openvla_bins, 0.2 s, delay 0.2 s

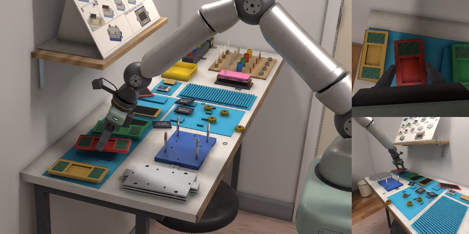R -207 64 1661, -47 78 41, 8 -43 90, 71. Camera 839, 5 -90 -43

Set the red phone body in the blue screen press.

146 115 126 128 103 115 151
